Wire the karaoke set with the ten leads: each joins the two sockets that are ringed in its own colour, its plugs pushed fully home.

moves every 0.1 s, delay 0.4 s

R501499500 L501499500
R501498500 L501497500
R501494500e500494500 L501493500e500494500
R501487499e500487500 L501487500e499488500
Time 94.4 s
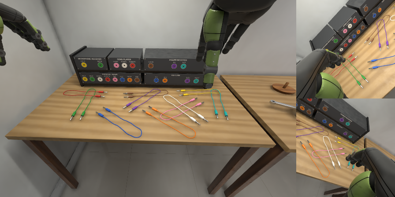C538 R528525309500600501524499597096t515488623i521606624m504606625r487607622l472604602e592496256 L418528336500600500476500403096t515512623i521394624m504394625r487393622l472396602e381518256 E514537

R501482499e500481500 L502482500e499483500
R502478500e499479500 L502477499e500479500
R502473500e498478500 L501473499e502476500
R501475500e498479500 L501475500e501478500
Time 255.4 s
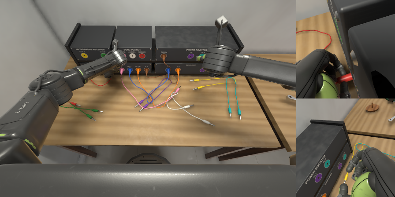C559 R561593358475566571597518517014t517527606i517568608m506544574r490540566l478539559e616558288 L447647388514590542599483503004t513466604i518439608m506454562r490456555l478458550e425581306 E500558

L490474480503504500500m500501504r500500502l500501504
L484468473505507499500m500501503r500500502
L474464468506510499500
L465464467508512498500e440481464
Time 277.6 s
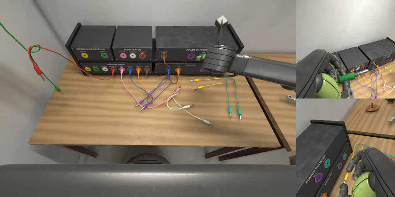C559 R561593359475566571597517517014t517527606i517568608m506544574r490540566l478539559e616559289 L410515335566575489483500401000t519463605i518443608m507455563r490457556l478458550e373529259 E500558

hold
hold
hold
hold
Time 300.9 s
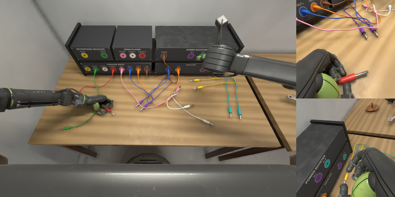C559 R561593359475566571597517517014t517527606i517568608m506544574r490540566l478539559e616558289 L446662328541585467437500423006t518469606i518439608m506457574r490460566l479461560e385564285 E500558

Li500502500
Lt499498500i500502499m500500499r500500499l500500499
Lt500496499i501503498m500500497r500500497l500500497
hold
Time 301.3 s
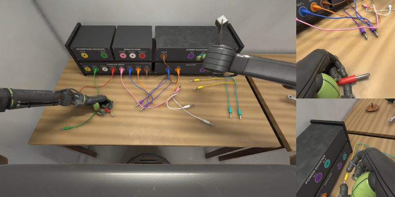C559 R561593358475566571597517517014t517527606i517568608m506544574r490540566l478539559e616558289 L446662328541585467437500423006t518472606i519445608m506457574r490460566l479461560e385564285 E500558

Lt500497499i501504498m500500497r500500497
Lt499497499m500500497r500500497l501499497
hold
Lm500500497r500500497
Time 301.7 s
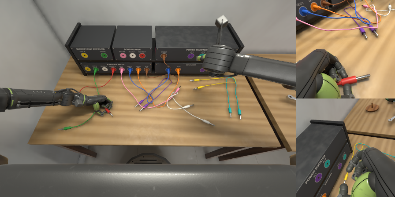C559 R561593358475566571597517517014t517527606i517568608m506544574r490540566l478539559e616558289 L446662328541585467437500423005t518471606i519446608m506457574r490460566l479461559e385564285 E500558

Li500505498m500500497r500499497l500500498
Lt500493497i502510496r500499498l500499499
L500498499t501482491i504518488
L501494499t503472482i505527477m500499499r499498499l500499499
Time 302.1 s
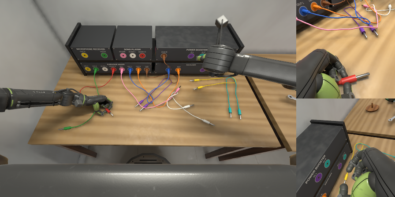C559 R561593359475566571597517517014t517527606i517568608m506544574r490540566l478539559e616558289 L446662327541585467437500423003t519469606i519446608m506456570r490460562l479460556e385564285 E500558

L503488500500499499500t503470477i501529473m500499498
L506481501t504473481i505528476m500500497r500499498l500500498e495493495
L512473501498498497500t503477485i506525480m500500497r500499497l500499498e495488496
L518466503498497496500t502482488i505522484m500500497
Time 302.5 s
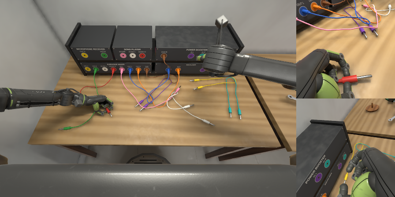C559 R561593359475566571597517517014t517527606i517568608m506544574r490540566l478539559e616558289 L446661327541585467437500423001t518467607i522445609m506456566r490460559l479459553e385564285 E500558

L522464503497496495500t501486491i504519488r500499498l500499498
L524462504497495494500m500499499r500499499
L525461504496495494500
L525461503496496494500
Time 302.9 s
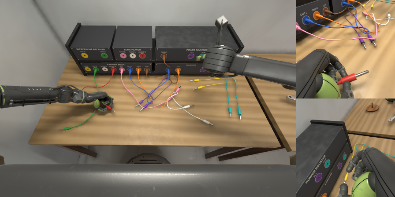C559 R561593358475566571597517517014t517527606i517568608m506544574r490540566l478539559e616558289 L450652328544583467439501421000t518466607i519445609m507456563r490458557l478458551e383560283 E500558

L525461503497496494500
L525461503497495494500
L525462503497495494500
L525462503496496494500
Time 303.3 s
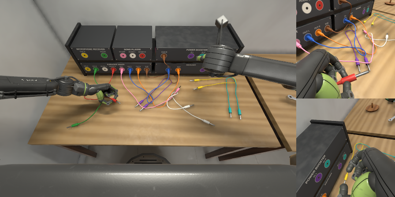C559 R561593358475566571597517517014t517527606i517568608m506544574r490540566l478539559e616558289 L459638330552578466444502417001t518466607i518445610m507455562r490457555l478458550e383552284 E500558

L525461503496496494500t502483490i505521485m500500501l500500501
L526461503497495494500t502480487i506523482
L525461503497495495500t503477484i507526478
L525461503497495495500t503474481i507528475
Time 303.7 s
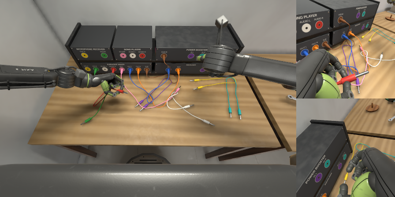C559 R561593358475566571597517517014t517527606i517568608m506544574r490540566l478539559e616558289 L471619332562571467451502413001t518466607i518445610m507455562r490457555l478458550e384544285 E500558

L525461503497495494500t504471478i508529472
L524464504497495494500t504470476i509530470
L521469505497493496500
L517478505496488498500t504471477
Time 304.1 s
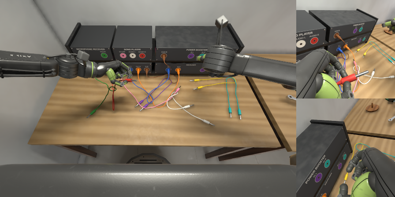C559 R561593358475566571597517517014t517527606i517568608m506544574r490540566l478539559e616558289 L483602334570564468458501409001t518466607i519445609m506455563r490457555l478458551e386536287 E500558

L511492507496480501500t503472478
L505506509496475505500e503506506
L501515509495471507500e503521511
L498521509494469508500e507531516
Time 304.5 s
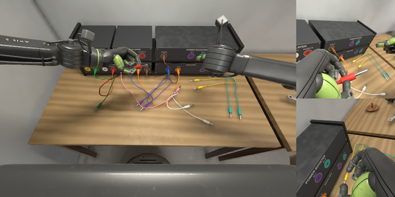C559 R561593358475566571597517517014t517527606i517568608m506544574r490540566l478539559e616558289 L492589336576558471465500406000t519465606i518444609m506455563r490457555l478458551e390529289 E500558

L498521510493469507500e515531521
L499521511492469506500e524525525
L499520512492468505500e529526526
L499520511491468504500e533535525
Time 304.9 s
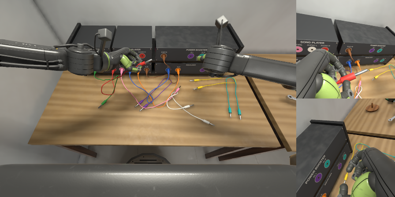C559 R561593358475566571597517517014t517527606i517568608m506544574r490540566l478539559e616558289 L495591342578562499506491401000t519464606i518444608m506455563r490457555l478458551e392531292 E500558

L500520511491468503500e535540522
L500520512491468503500e537545518
L499521511490468501500e537543513
L499520511490468499500e537531510
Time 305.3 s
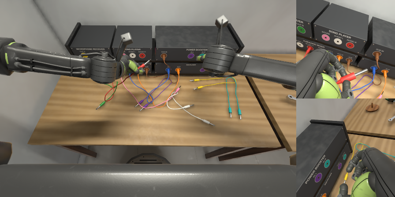C559 R561593358475566571597518517014t517527606i517568608m506544574r490540566l478539559e616558289 L494601348567570526551482416000t519464606i518444608m506455563r490457555l478458551e401543301 E500558

L500519511491468498500e535527507
L500518512492471498500t503475481i508531473e534536501
L499517515493476498500t502478485i507529478m500499498r499499499l500500499e530535497
L498515516495482498500t501482489i506526482r499499498l500499498e525524497
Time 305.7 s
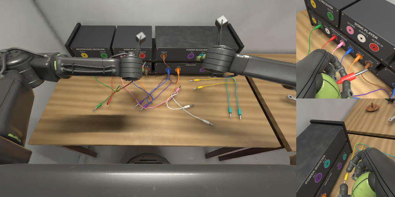C559 R561593358475566571597518517014t517527606i517568608m506544574r490540566l478539559e616558288 L494609353551576541581474447000t519464606i518444608m506455563r490457555l478458551e415561309 E500558

L499509514498490499500t501486491i505523485e516511499
L499504509t501488493i505521487r500499500l501500500
L499500504500500499500t501486492m500501501r500500501l501501501
L499498501500500500500
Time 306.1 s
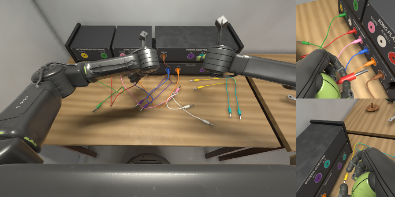C559 R561593358475566571597518517014t517527606i517568608m506544574r490540566l478539559e616558288 L493619360532581549594467493000t519464606i518444609m506454562r490456555l478458550e430576310 E500558

L499498499t501485491i504519487
hold
L499499499
L499499500
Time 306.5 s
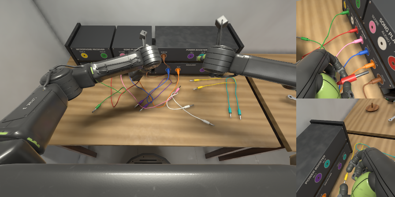C559 R561593358475566571597518517014t517527606i517568608m506544574r490540566l478539559e616558288 L493621364530581550594466499002t518467607i519445609m507454561r490456555l478458550e434578310 E500558

L499499503499500500500
L499498508498501499500
L499497515497501499500
L499496520496502500500
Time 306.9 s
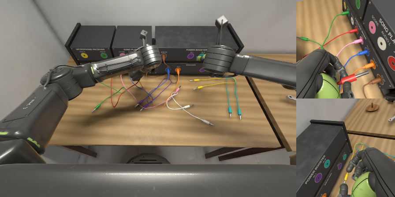C559 R561593358475566571597518517014t517527606i517568608m506544574r490540566l478539559e616558288 L493621364530582550594466499002t518467607i519445609m507455562r490456555l478458550e434578310 E500558

L499496521496502500500
L499497518497501500500
L499498512
L499498506499501500500
